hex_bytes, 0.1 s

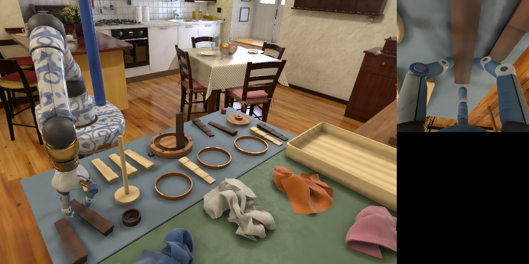R -334 567 542, -2 100 1, -86 -2 -51, 55, tips 0 -25 147, 20 13 147, -50 29 146. Base. Camera 598, 2 49 87, 100 -4 0

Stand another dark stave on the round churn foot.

7D181E7848388727FFB71800800800800800800800800800800800800
